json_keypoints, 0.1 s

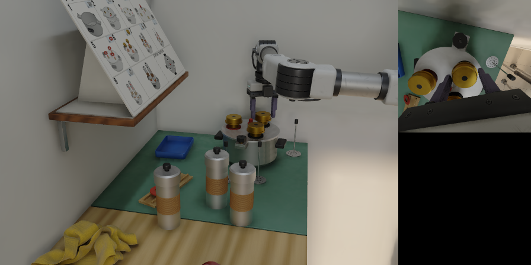R 729 -238 146, 0 -1 -100, -87 -50 0, 61. Base. Camera 466 1092 633, 33 -86 -38, -94 -35 -1
{"arm": {"points": [728.5, -237.2, 266.2, 764.1, -218.0, 146.1, 693.7, -258.5, 146.3]}, "base": [0.0, 0.0, 0.000]}

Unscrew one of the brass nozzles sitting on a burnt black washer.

{"arm": {"points": [728.7, -236.8, 266.0, 769.7, -239.5, 146.2, 688.5, -236.7, 145.9]}}
